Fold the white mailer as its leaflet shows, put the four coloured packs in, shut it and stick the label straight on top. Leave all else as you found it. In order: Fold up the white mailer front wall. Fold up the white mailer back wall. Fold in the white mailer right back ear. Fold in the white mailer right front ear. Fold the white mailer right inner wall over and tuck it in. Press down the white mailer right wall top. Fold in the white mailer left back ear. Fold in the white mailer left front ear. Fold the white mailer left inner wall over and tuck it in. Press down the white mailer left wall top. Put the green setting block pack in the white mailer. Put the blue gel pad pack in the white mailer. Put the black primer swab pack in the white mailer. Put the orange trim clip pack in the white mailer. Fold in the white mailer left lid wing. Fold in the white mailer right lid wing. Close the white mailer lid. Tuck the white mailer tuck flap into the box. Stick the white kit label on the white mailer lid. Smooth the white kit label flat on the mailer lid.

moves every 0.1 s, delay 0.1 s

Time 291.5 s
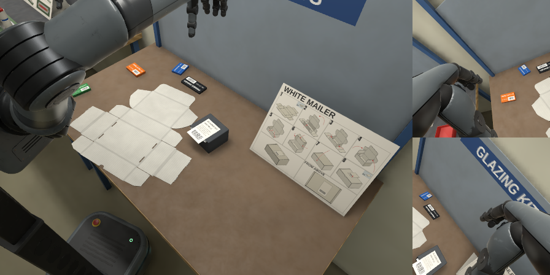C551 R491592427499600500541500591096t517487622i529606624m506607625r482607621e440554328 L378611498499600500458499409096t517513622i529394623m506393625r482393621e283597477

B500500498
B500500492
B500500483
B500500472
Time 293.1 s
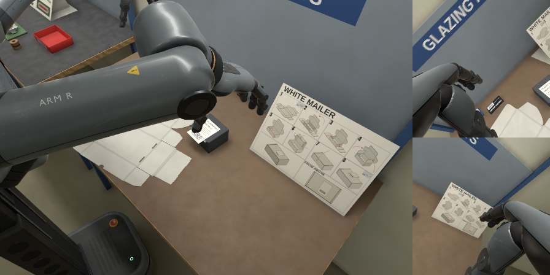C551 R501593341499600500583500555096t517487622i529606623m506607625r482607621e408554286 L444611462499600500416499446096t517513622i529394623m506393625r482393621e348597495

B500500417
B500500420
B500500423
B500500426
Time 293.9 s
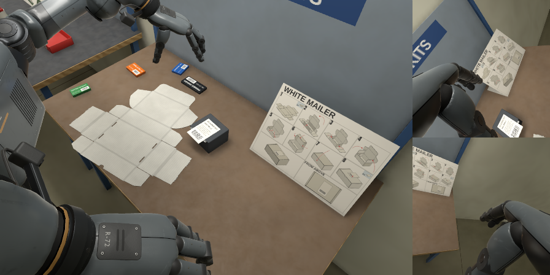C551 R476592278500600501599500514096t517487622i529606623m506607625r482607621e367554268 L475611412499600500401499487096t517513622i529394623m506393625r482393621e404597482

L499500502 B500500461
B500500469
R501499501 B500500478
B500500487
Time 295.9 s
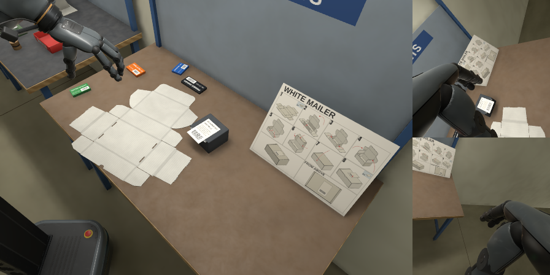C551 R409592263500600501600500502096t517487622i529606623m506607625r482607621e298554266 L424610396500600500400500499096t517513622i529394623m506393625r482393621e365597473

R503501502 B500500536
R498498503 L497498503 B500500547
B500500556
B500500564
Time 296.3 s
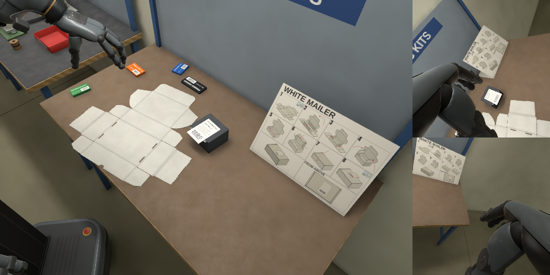C551 R420593274499600501599500511096t517487622i529606623m506607625r482607621e308554267 L423611407499600501401499490096t517513622i529394623m506393625r482393621e355597479

R501500502 L501501501 B500500571
R503501501 B500500576
L501501501 B500500579
B500500580
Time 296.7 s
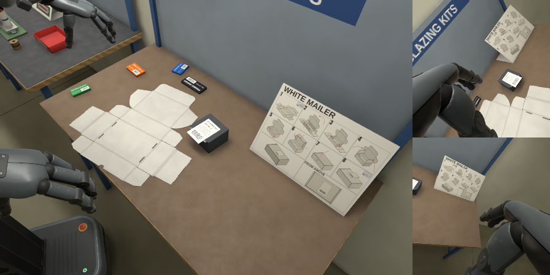C551 R437593306499600500594500534096t517487622i529606623m506607625r482607621e328554272 L409611436499600500406499467096t517513622i529394623m506393625r482393621e331597489

B500500579
B500500575
B500500570
B500500564
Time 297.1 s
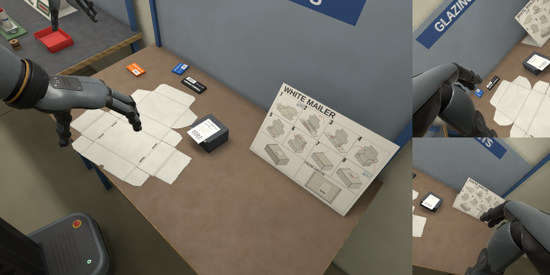C551 R446592341500600500584500554096t517487622i529606623m506607625r482607621e348554282 L389611461499600500416499446096t517513622i529394623m506393625r482393621e301597494

B500500554
R500500498 L501499498 B500500544
B500500533
B500500522
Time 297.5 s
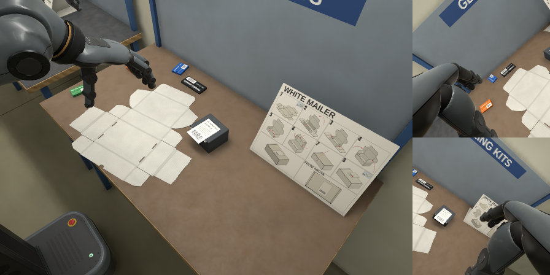C551 R449592364499600500575500567096t517487622i529606623m506607625r482607621e362554293 L374611475499600500425499434096t517513622i529394623m506393625r482393621e280597494

R500500498
R501500497 L502500498
hold
L501500499
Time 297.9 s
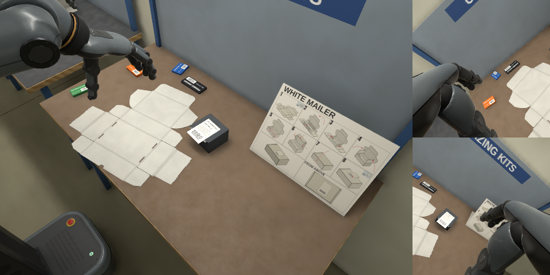C551 R449592368500600500573500569096t517487622i529606623m506607625r482607621e364554295 L371611476499600500427499432096t517513622i529394623m506393625r482393621e275597493

hold
R499500501
hold
hold
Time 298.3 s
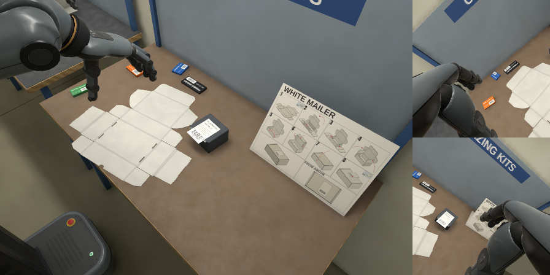C551 R449592368499600500573500569096t517487622i529606623m506607625r482607621e364554295 L371611476499600500426499432096t517513622i529394623m506393625r482393621e275597493

hold
hold
L502501500
L507503502500501498500
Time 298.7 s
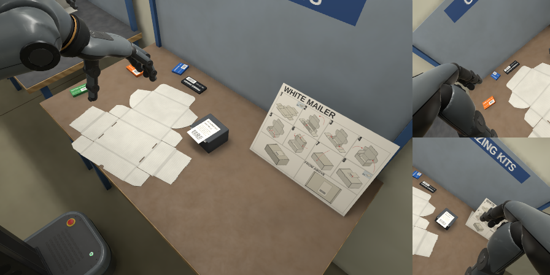C551 R449592368499600500573500568096t517487622i529606623m506607625r482607621e364554295 L371611476499600500427499432096t517513622i529394623m506393625r482393621e275597493

L515506504499503495500e507516501
L523510507499503493500e512525501
L529514510499503491500e516532499
L534519512499504489500e517542497
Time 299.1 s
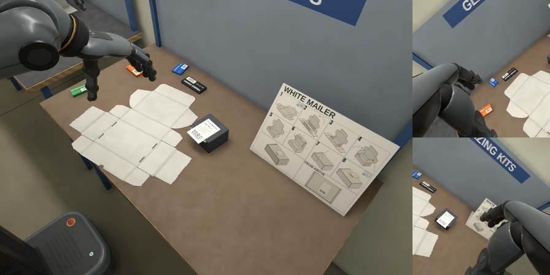C551 R449592368500600500573500569096t517487622i529606623m506607625r482607621e364554295 L379614478507600499424504435096t517513622i529394623m506393625r482393621e278603493

L537525516499504488500e515549494
L536533520499502487500e513556489
L532540525500499487500e512563482
L526549528502497487500e508568474
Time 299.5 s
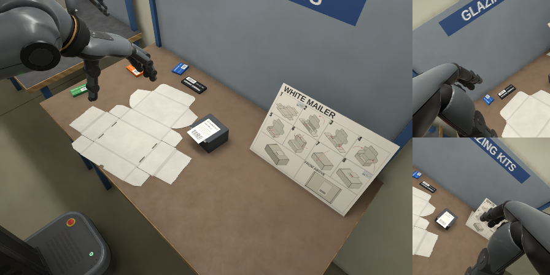C551 R449592368499600500573500569096t517487622i529606623m506607625r482607621e364554295 L395625486524597496424516437096t517513622i529394623m506393625r482393621e285622491

L519558530503495489500e503569466
L510566530504493492500e499567459
L501575528505492495500e496563452
L491580524506491499500e492557447
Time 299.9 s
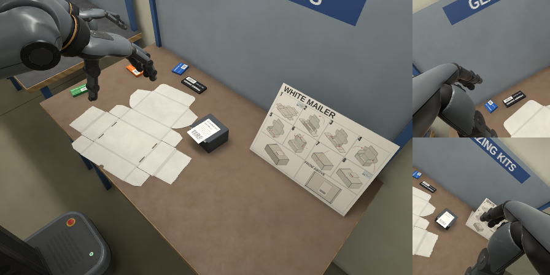C551 R449592368499600500573500569096t517487622i529606623m506607625r482607621e364554295 L402651499537593502432528432096t517513622i529394623m506393625r482393621e288651478

L483582517507491502500e490549444
L477581510507492505500e489540444
L474576503506494507500e490531447
L473569497506495508500e491524451
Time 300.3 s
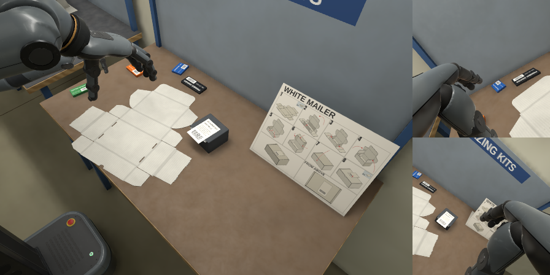C551 R449592368499600500573500569096t517487622i529606623m506607625r482607621e364554295 L394685507531594514439531427096t517513622i529394623m506393625r482393621e284671455

L475558493505497508500e492517458
L479545492503498508500e494511467
L485532493502499506500e497506477
L491518496e498503487
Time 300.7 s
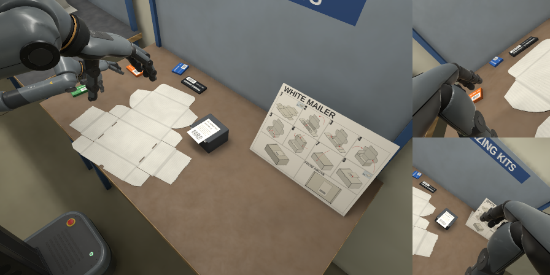C551 R449592368499600500573500569096t517487622i529606623m506607625r482607621e364554295 L383708504520596520439528426096t517513622i529394623m506393625r482393621e281679437

L496507499
hold
hold
L500500500500500501500
hold
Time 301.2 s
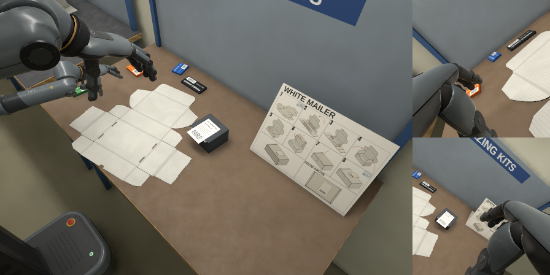C551 R449592368499600500573500569096t517487622i529606623m506607625r482607621e364554295 L382711504518596521438528426096t517513622i529394623m506393625r482393621e280680434

R501500500
R502501501500498499500
R504502502500496498500
R507503503501495498500
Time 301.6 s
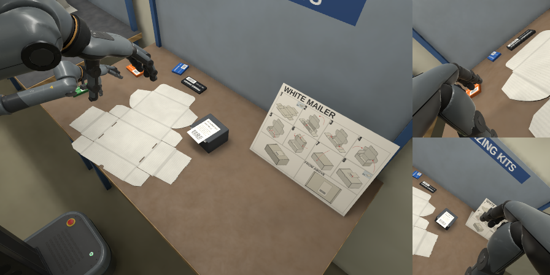C551 R449593368500600500572500569096t517487622i529606623m506607625r482607621e365554295 L382711504517596521438527426096t517513622i529394623m506393625r482393621e280680434

R511505504501493497500e515511494
R514507505501491496500e519515493
R516508506501490495500e522517493
R517510508502489495500e524519494
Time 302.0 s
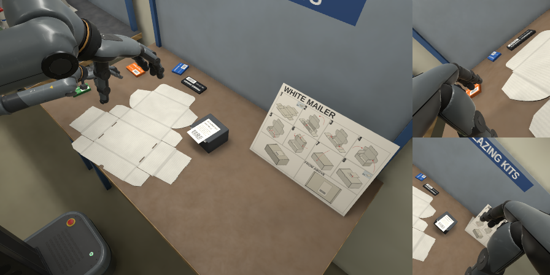C551 R454595370504600502565496576096t517487622i529606623m506607625r482607621e371558293 L382711504518596521438527426096t517513622i529394623m506393625r482393621e280680434

R519512510502488494500e526522495
R521514512502487492500e529526496 L500500500
R523516515503486491500e530529498
R525520518503485491500e531533500
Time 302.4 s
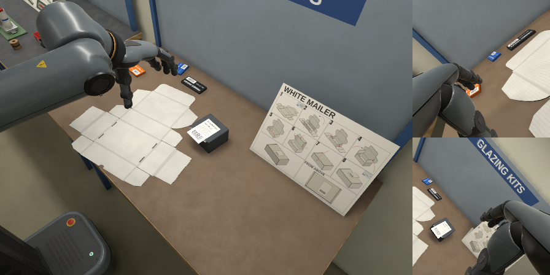C551 R462599374513599506549488586096t517487622i529606623m506607625r482607621e382568291 L382711504517596521438527426096t517513622i529394623m506393625r482393621e280680434

R525523520503485490500e532536503
R525525523504486489500
R523527528504486489500
R522530531504486488500
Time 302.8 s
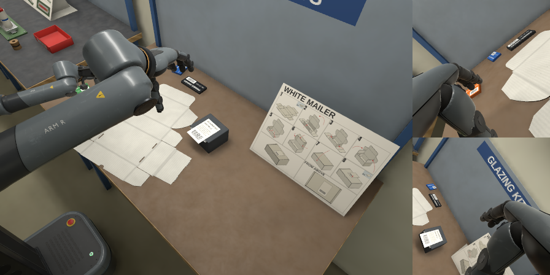C551 R473609383525596516527478594096t517487622i529606623m506607625r482607621e396583292 L382711503517596521438527426096t517513622i529394623m506393625r482393621e280680434

R520532535504486488500
R518535538504487488500e525546523
R514538542504488488500e522549527
R511539545504488487500e518548530
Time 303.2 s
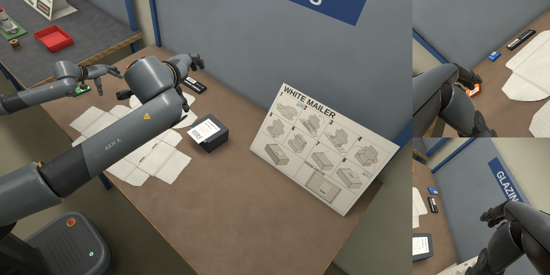C551 R482622398536589527502470595096t517487622i529606623m506607625r482607621e408602300 L382711503517596521438527426096t517513622i529394623m506393625r482393621e280680434

R506539548504489487500e514545533
R500539551503489488500e510542536
R495539553503490489500e506540538
R490538554503490489500e502539539
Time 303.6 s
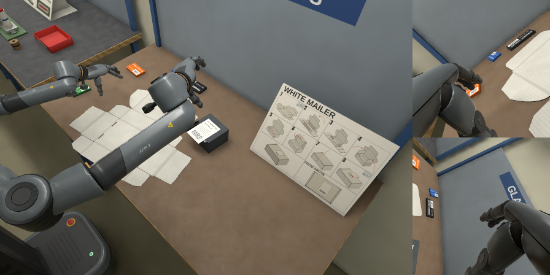C551 R486637416544581538483466593096t517487622i529606623m506607625r482607621e414621315 L382711504517596521438527426096t517513622i529394623m506393625r482393621e280680434

R486538552502491490500e498537539
R486538547502493493500e493534537
R488540536503496499500e490531534
R490547523503498506500e486531529
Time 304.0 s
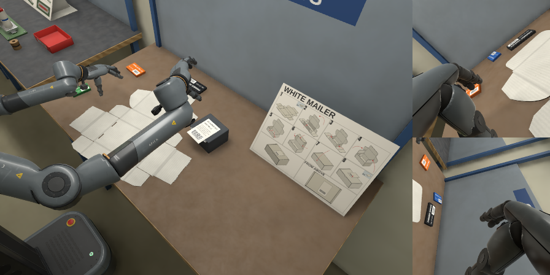C551 R481655441550572548464467587096t517487622i529606623m506607625r482607621e413637332 L382711504517596521438527426096t517513622i529394623m506393625r482393621e280680434

R492553510502501512500e484530525
R492557502502502516500e483527521
R489558497502503517500e483524517
R485556496501503517500e483522515
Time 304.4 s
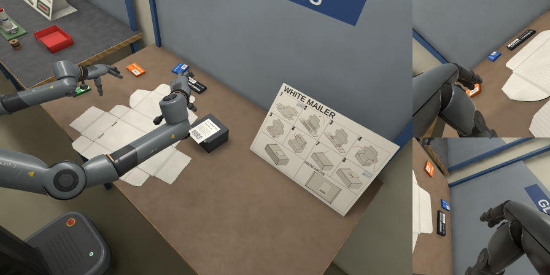C551 R477677447538577551470458586096t517487622i529606623m506607625r482607621e407649343 L382711504517596521438527426096t517513622i529394623m506393625r482393621e280680434

R483549497501502516500e484518513
R482541498501501514500e487514511
R483534498501501511500e488511508
R486526499500501508500e491508506
